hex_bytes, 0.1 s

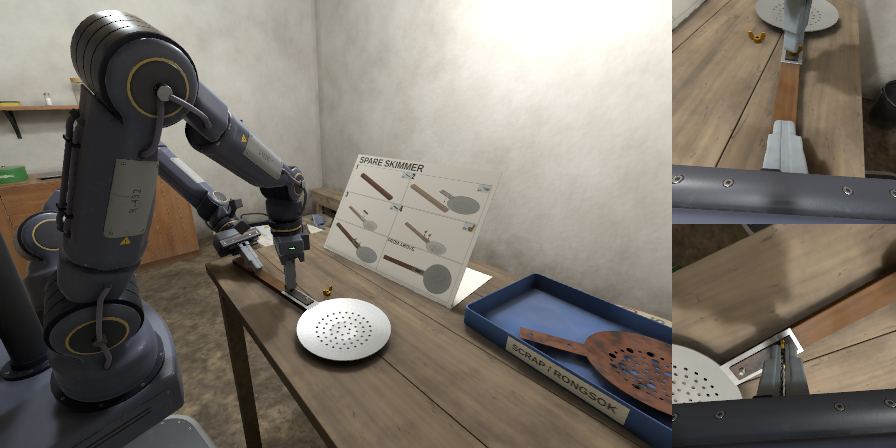R -109 359 602, 0 100 0, -32 0 95, 2. L -210 371 703, 62 55 -57, -68 0 -73, 0. Base. Camera 400, -1 35 94, 100 3 0

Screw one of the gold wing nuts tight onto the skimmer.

800800800803800807DEE800800800800800800FFF800800800
